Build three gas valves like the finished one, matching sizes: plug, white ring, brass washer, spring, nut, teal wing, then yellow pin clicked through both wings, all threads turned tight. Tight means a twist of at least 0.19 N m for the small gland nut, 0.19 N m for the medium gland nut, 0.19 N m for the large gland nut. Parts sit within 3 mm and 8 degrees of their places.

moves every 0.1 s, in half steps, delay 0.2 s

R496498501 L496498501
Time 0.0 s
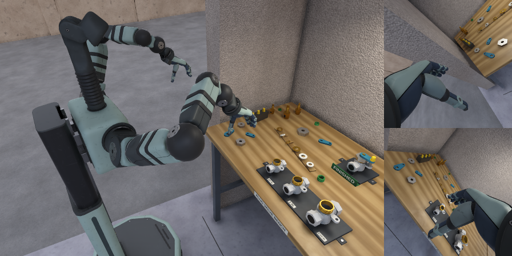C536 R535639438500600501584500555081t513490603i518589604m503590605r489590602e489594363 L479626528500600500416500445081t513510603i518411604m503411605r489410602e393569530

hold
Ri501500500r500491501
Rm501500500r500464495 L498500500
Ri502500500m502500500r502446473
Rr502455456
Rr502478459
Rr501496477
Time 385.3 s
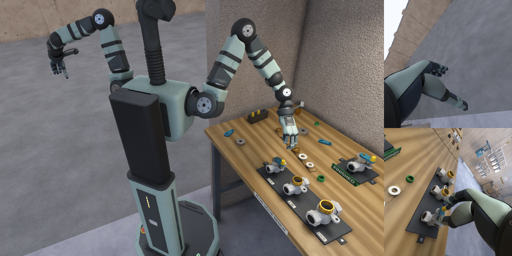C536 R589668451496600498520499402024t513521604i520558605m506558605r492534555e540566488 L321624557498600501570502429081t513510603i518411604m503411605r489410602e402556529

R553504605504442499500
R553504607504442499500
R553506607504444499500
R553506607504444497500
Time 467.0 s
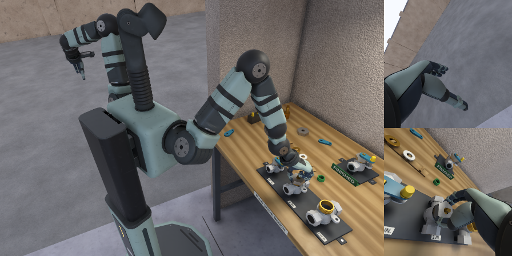C536 R587684413500600501598500478036t514516604i521564605m506565605r491536547e535571418 L349624552498600502541502409081t513510603i518411604m503411605r489410602e416556497

R496496490500606498500
R496496490500612498500
R496496490500612498500
R494496491500612500500
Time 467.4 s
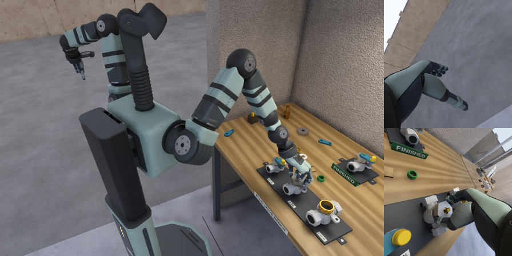C536 R587685413500600501556500417036t515515604i521563605m506564605r491536547e532577432 L349624552498600502541502409081t513510603i518411604m503411605r489410602e415556497

R495496493500614500500
R495496493500614500500
R493496495500614500500
R493496495500612500500
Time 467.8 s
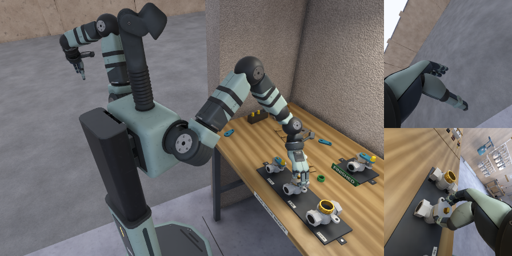C536 R587685412500600501478501402036t515515604i520563605m506564605r491536547e541584430 L350624552498600502541502409081t513510603i518411604m503411605r489410602e415556497

R493498495500612500500t501539484
R493496497500584500500
R493496497500542502500t501537486i498481495m499481493
Rt501519496i499491498m500490497
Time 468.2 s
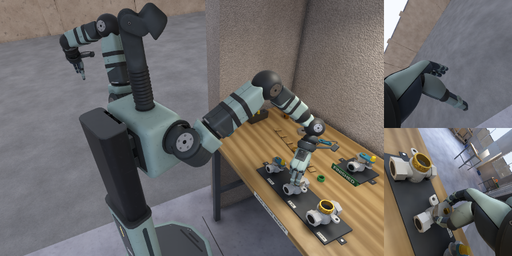C536 R588684412501600500425501434036t514515604i520563605m505563605r491536547e552591419 L350624552498600502541503409081t513510603i518411604m503411605r489410602e415556497

Rt502500500i500501500m501500500
Rt502500500m500501500
Rt501501500i500502500
Rt501502500m499501500
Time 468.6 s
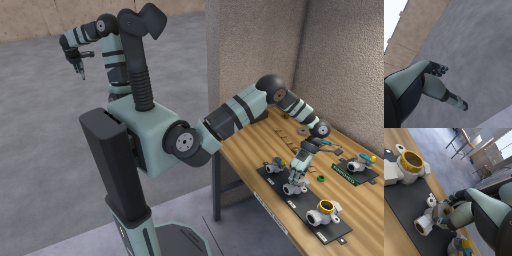C536 R587684412500600500422500438041t515511605i520563605m506564605r491536547e552592418 L349624552498600502541502409081t513510603i518411604m503411605r489410602e415556497

Rt500501500i500502500m500502500
Rt500498499i500505500m500505500r500500501
Rt499494499i500508500m500508500r500499504
Rt498491499i500511500m500510500
Rt498491500i499511500m500511500r500499504
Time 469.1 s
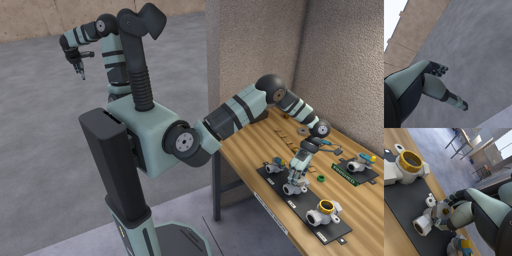C536 R587684412500600500421500438048t515508604i521568605m505569605r491536548e552592419 L349624552498600502541503409081t513510603i518411604m503411605r489410602e415556497

Rr500499504
Rt499498501i500503500m500503500r500499504
hold
Rr500499502
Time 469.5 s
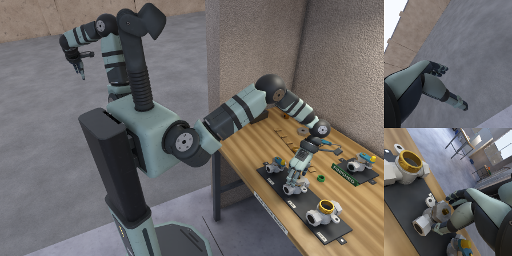C536 R587684412500600500421500438067t513500604i520579605m505579605r491534553e552592419 L349624552498600502541503409081t513510603i518411604m503411605r489410602e416556497

R498500498500470500500
R500500498500426498500
R498498498500396498500
R498496498498386500500
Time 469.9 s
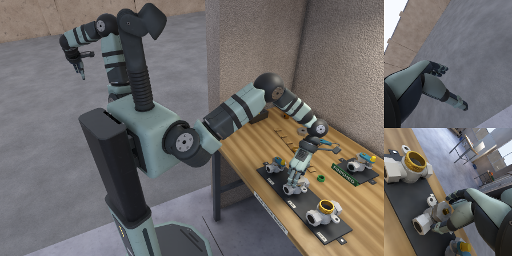C536 R587685412501600500447501415066t512500605i520579605m505579605r491533555e549589423 L350624551498600502541503409081t513510603i518411604m503411605r489410602e416556497

R497496496498386500500
R499498496498388500500
R501498496500386500500e449466520
R502500498500386500500
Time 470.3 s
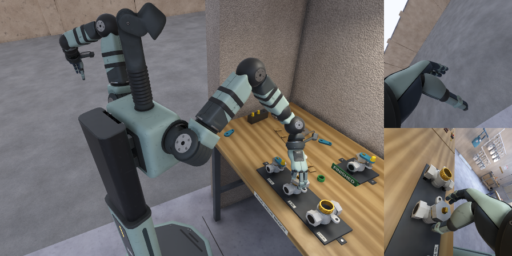C536 R586684412500600500518500402066t512500605i520579605m505579605r491533555e537581432 L349625552498600502541502409081t513510603i518411604m503411605r489410602e416556497

R502500498500386500500
R502500498500386500500
R500502498500392500500e513474443
R500502498500400500500e518486450
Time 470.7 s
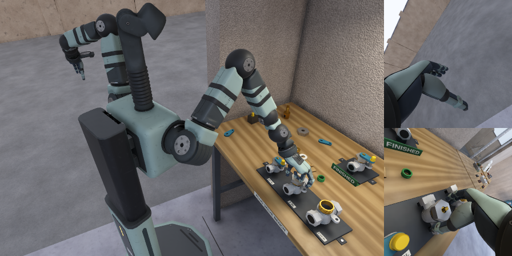C536 R586684412499600500585501447066t512500605i520579605m505579605r491533555e532574429 L349625552498600502541502409081t513510603i518411604m503411605r489410602e416556497

R502502498500408500500e524494450
R502500500500410500500e536496419
R498502500500414500500
R498502500500410500500
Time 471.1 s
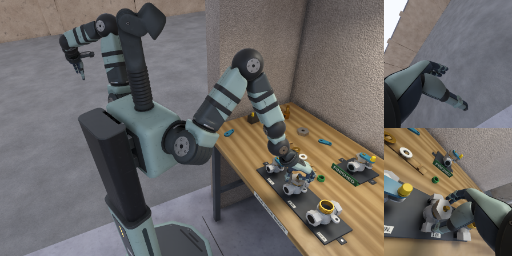C536 R587684412500600500598500521066t512500605i520579605m505579605r491533555e537572416 L349624552498600502541502409081t513510603i518411604m503411605r489410602e416556497

R500502500500400500500
R500500500502392500500
R500500500502388500500
R500500500500386500500
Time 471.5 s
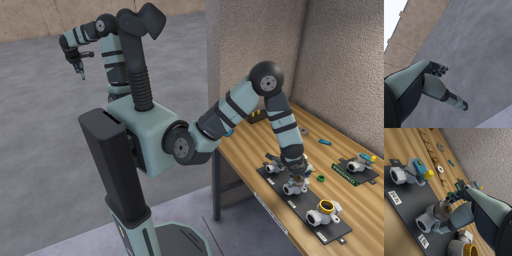C536 R587684412500600500566500575066t512500605i520579605m505579605r491533555e544575394 L349624551498600502541503409081t513510603i518411604m503411605r489410602e416556497

R500500500498384500500
R498498500500386500500
R496498499500388500500
R498498498500386500500
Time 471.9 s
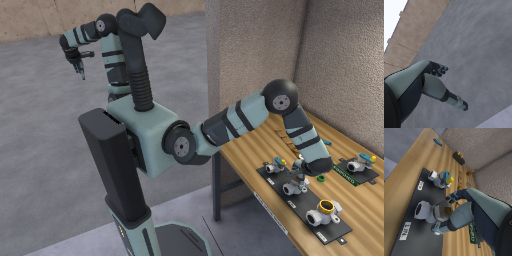C536 R587684412501600500478500597066t512500605i520579605m505579605r491533555e552585389 L350624552498600502541502409081t513510603i518411604m503411605r489410602e416556497

R498498498498388500500
R498498498498386500500
R498498500498388500500
R498496500498388500500e512532551
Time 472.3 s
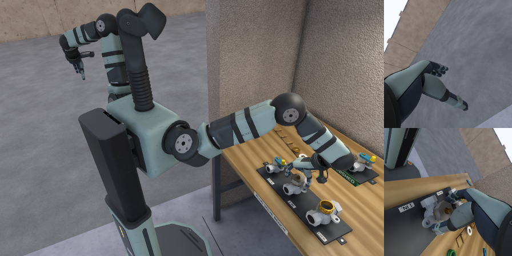C536 R587684412501600500413500548066t512500605i520579605m505579605r491533555e559597394 L350624552498600502541503409081t513510603i518411604m503411605r489410602e416556497

R498496498498388500500e498512577
R498496498498388500500t500501500i500498500m500497500e481498612
R498496498498388500500t500504500i500496500m500495500e461500648
R498496500500404498500i500496500
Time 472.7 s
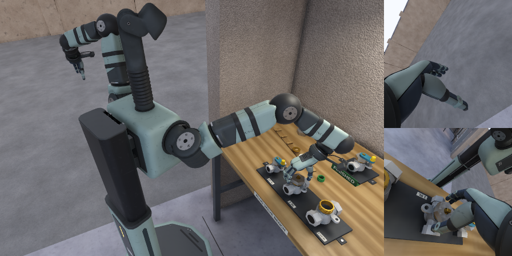C536 R587684412500600500402500478065t512500605i520578605m505578605r491533555e559600411 L350624551498600502541503409081t513510603i518411604m503411605r489410602e416556497

R498494502500446500500i500496500m500495500
Rt500503500i500496500
Rt500503500
Rt500506500i499497500m500497499
